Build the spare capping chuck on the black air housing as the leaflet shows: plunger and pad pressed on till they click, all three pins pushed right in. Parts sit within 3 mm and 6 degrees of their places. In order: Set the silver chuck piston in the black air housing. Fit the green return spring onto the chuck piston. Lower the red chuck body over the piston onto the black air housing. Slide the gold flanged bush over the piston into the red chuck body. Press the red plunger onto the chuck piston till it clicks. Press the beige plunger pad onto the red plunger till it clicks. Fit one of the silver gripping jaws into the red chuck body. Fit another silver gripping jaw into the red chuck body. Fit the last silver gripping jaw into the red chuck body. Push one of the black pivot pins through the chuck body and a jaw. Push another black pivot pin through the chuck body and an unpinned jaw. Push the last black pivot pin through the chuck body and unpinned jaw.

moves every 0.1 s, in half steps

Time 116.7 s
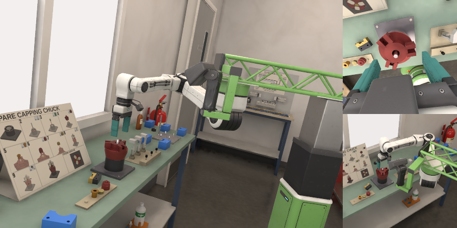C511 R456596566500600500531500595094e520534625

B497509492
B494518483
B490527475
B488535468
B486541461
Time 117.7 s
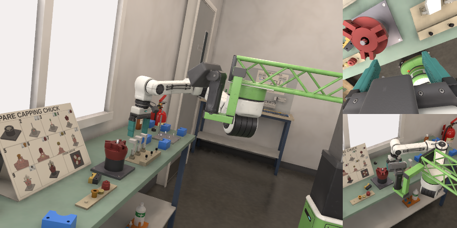C511 R477596574500600499554500584094e553534615

B486540463
B488533469
B491525477
B495516485
hold
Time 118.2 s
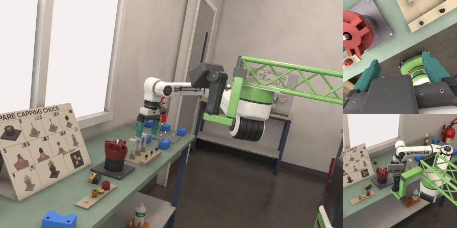C511 R487596576500600500562500578094e566534609

hold
hold
hold
hold
R499500498
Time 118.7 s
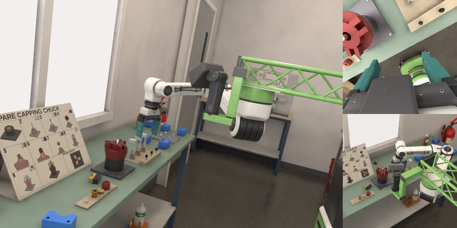C511 R487596576500600500562500578094e566534609

R497500491
R491500478
R484502457
R475504437500500500460
R465506415500500500460e430496479
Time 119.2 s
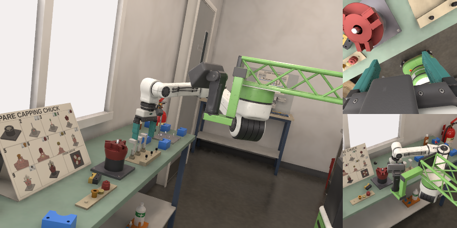C511 R482597566500600500562500578094e560534607

R458506398500498500460e414494469
R455510389500492500500e403500461
R453514385500488500460e401506455
R453520385500484500460e401512449
R452522385500482500465e403516442
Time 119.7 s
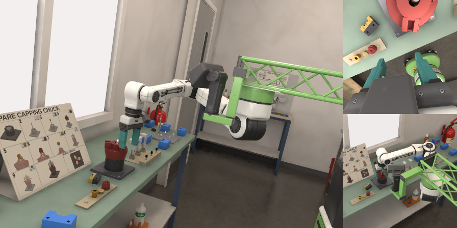C511 R470601537501600500554500584061e534534597

R452526387499482503500e407520436
R455532389499482503500e412524430
R455538390500482500500e416528425
R456544392500482500500e420532419
R458552398501482502500e432538421
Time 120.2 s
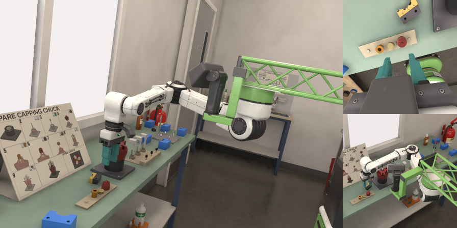C511 R457611508501600500540500592039e511541578

R464560409501482502500e441540423
R474566433500486500500
R482562458498492501500
R491550480499496503500
R496532493
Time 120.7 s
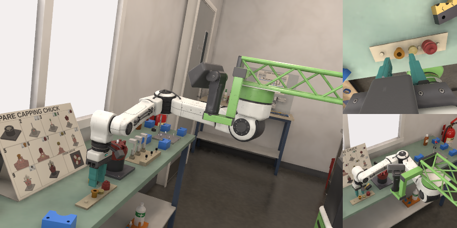C511 R452626495500600500532500595039e501551564

R500514500
hold
hold
hold
R500504500
R500510500
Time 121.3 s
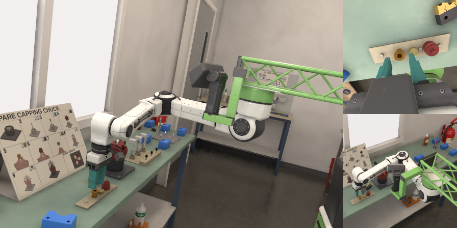C511 R452627495500600500532500595039e501553564

R498520501499500498500
R497526499
R499524498e499510496
R502516499500500500461e499504498
hold
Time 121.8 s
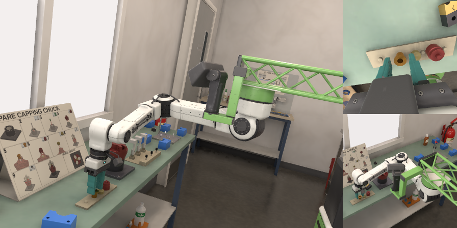C511 R451632495500600500532500595039e500556564

hold
R498498501
hold
hold
hold
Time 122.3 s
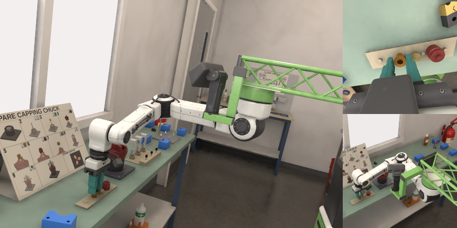C511 R451633495500600500532500595027e500556563

hold
R502498499
R502488499
R501474502
R501452510
R501432523
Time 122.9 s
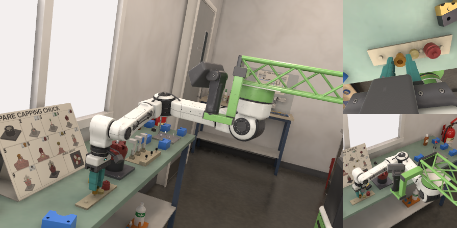C511 R451630495500600500532500595027e501553565

R501418548e522444535
R503412573
R505416593
R505424604
R505434610e559460563
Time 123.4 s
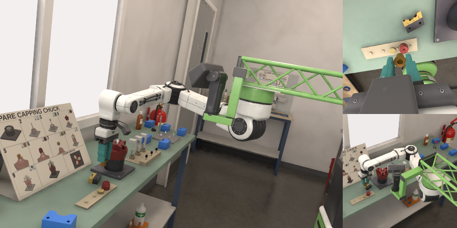C511 R453607515500600500532500595027e511541578

R506440614e559462556
R505446618e562470555
R506452620e561478549
R506460620e559486546
R505470618e555488539
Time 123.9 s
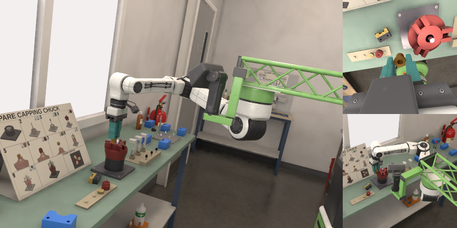C511 R454594543500600500532500595027e527534592

R505488604
R503504579
R502518546
R502522520
R501514504
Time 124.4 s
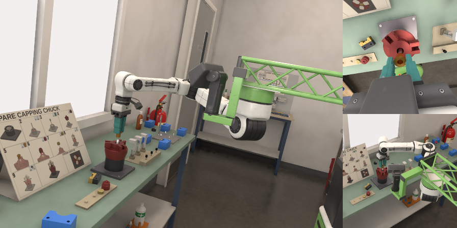C511 R456595563501600500532500595027e534536597

hold
hold
R500500500
R500504500
R498506501
R498508501
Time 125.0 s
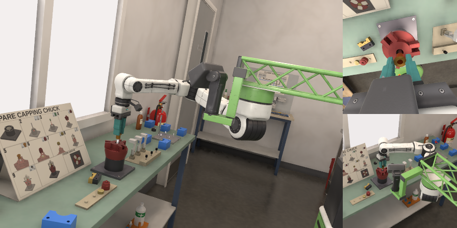C511 R455596564501600500532500595027e534537597

R500510500
R500510500
R500510500
R500510500
R501510497
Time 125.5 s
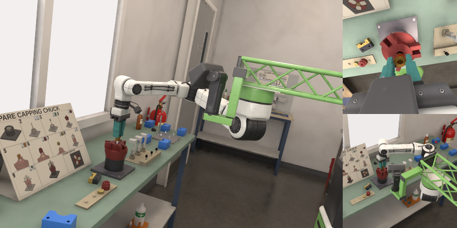C511 R455599564501600500532500595027e534538598

R502510499
R500512500
R500512500
R500510500
R500510500
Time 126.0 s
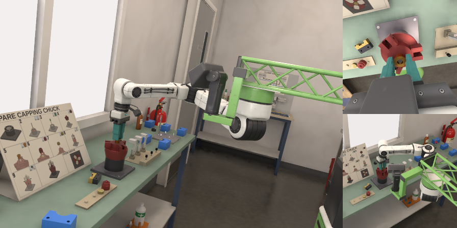C511 R455602564501600500532500595027e534540598

R500510500
R500510500e500500500
R500510500
R500510500
R500510500
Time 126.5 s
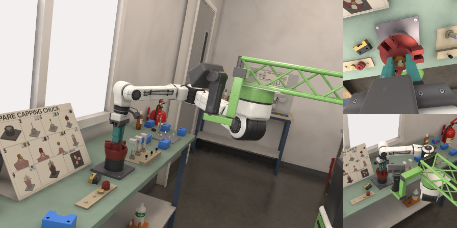C511 R455605564501600500532500595027e534541598

R500506500
R500504500500500500510
R500502500500500500509
hold
hold
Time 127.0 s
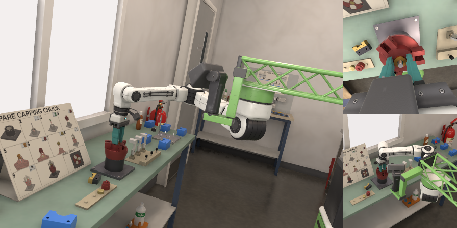C511 R455606564501600500532500595033e534542598

hold
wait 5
R503500501
hold
hold
R503488501
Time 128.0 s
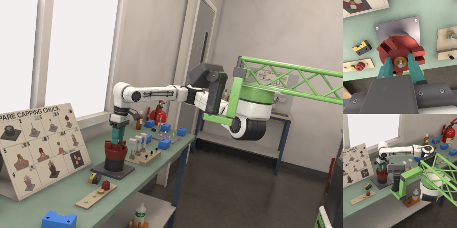C511 R455606564500600500531500595035e534542598

R502474499500500500509
R501458489500496500500
R502454474500488500500
R505466444500468500500e482478485
R505488414500448500500e472492480
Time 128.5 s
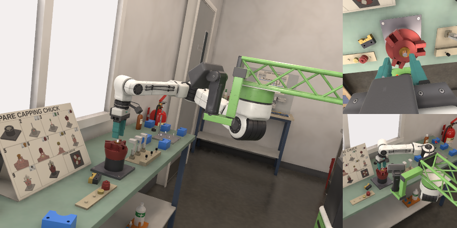C511 R456598558500600500521500598044e533537597

R507512392498434501500e460508473
R508528390498426501500e454518469
R508540392500424500500
R507548394500424500500
R507558401500424500500
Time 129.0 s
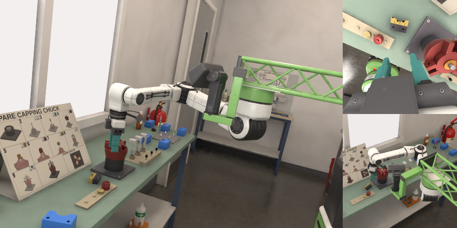C511 R457605530500600500458500591044e521543588

R506568410498426501500e455540460
R504572429498438501500
R503568453501454502500
R502554474501474502500
R501534489
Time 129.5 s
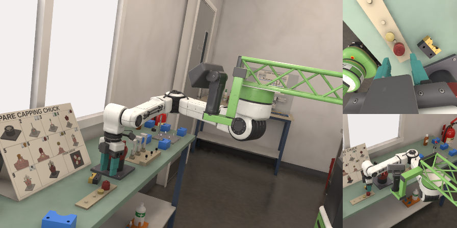C511 R458622514500600500420500560044e512553580

R499516498498498501500
hold
R501500502
hold
hold
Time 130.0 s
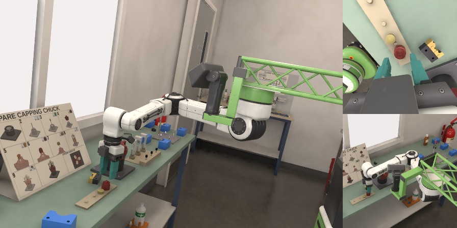C511 R458625514500600499419500559044e512555580

R500504500
R500510500
R500522500
R500532500502500499500
R500538500
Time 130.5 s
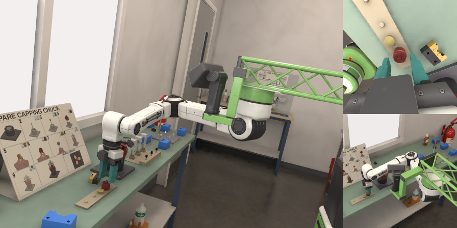C511 R458630514500600500419500559044e512558580

R502536499e499512498
R500526500e499508498
R500516500500500500460
R500508500500500500460
R500502500500500500460
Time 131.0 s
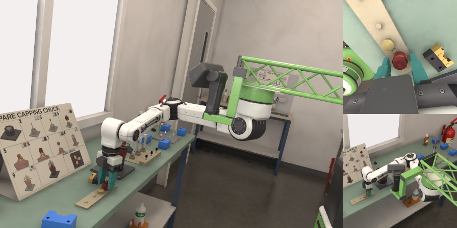C511 R458635514500600500419500559044e511560579

hold
hold
R500500500500500500460
hold
hold
R500498500
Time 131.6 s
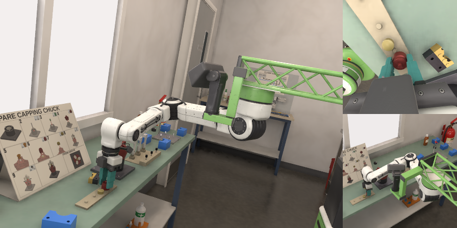C511 R458635514500600500419500559031e511560579

R500488500
R500474500501502502500
R500452506500504500500
R501430516500510500500
R498412539500520500500
